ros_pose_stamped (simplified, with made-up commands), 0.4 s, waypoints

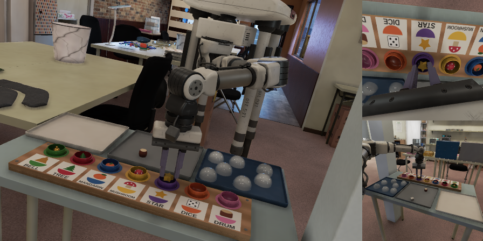R 809 152 55, 0 0 -100, 52 -86 0, 25. Base. Camera 1405 417 411, -87 -38 -32, -45 88 17
pose: {position: {x: 0.8088, y: 0.1519, z: 0.0550}, orientation: {x: 0.964, y: 0.268, z: 0.002, w: 0.001}}
gripper: {position: 0.0247}
base: {forward: 0.0000, left: 0.0000, turn_left: 0.000}

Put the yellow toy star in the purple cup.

pose: {position: {x: 0.8088, y: 0.1518, z: 0.0470}, orientation: {x: 0.964, y: 0.267, z: 0.002, w: 0.001}}
gripper: {position: 0.0239}
base: {forward: -0.0002, left: 0.0001, turn_left: 0.000}
